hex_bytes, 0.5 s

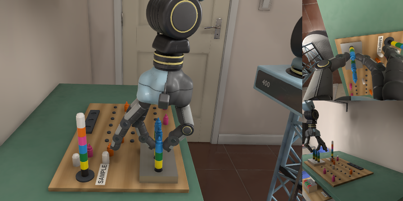R 30 314 508, -5 100 0, -99 -5 14, 13, tips 0 -19 174, 30 95 176, 0 17 177, -30 95 176. Camera 425, 1 39 92, 100 -3 0

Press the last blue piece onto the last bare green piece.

800800800800800800DAB8007B580B8008197ED80085C8008008237EC
